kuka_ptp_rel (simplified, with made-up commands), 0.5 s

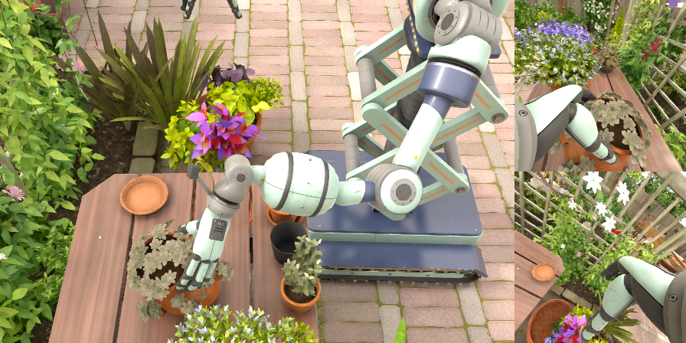R joints 111 4 -95 81 -105 82 -101, 586 94 1025, 0 0 -100, 100 0 0, 96, tips 15 -12 123, 21 106 124, 4 106 125, -13 107 122. L joints 29 47 -8 82 12 -79 113, 622 600 805, 64 -3 -77, 15 -98 16, 96, tips 14 5 124, 20 -111 120, 3 -109 123, -13 -107 121. Torso joints 301. Camera 446 1098 1738, 2 -61 -79, -100 -4 0

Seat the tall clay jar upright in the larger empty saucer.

R: PTP_REL {A1 0.05, A2 0.17, A3 0.03, A4 0.30, A5 -0.02, A6 0.03, A7 0.15}
L: PTP_REL {A1 0.43, A2 0.12, A3 0.14, A4 0.41, A5 0.12, A6 -0.72, A7 -0.31}
L: GRIP(84.0)
L: SET_thumb({thumb_x 1.6, thumb_y -3.8, thumb_z 0.7})
L: SET_index({index_x -0.4, index_y 4.3, index_z 2.0})
L: SET_middle({middle_x -1.3, middle_y 5.5, middle_z 2.5})
L: SET_ring({ring_x 0.6, ring_y 9.7, ring_z 2.6})
